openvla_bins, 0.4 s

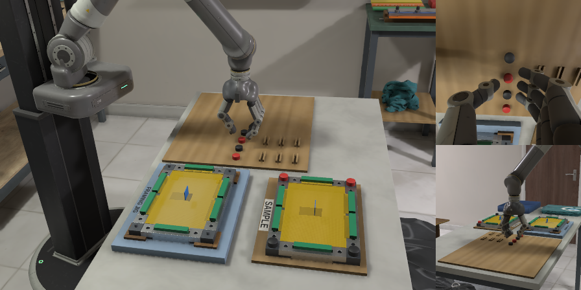R 77 -55 1522, 5 86 50, 98 6 -20, 35, tips 0 -30 176, 30 29 178, 0 29 178, -30 29 178. Camera 782, -5 -86 -50

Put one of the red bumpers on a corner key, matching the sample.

128 138 134 128 127 127 59 128 128 128 128 128 128 128 128 128 128 128 128
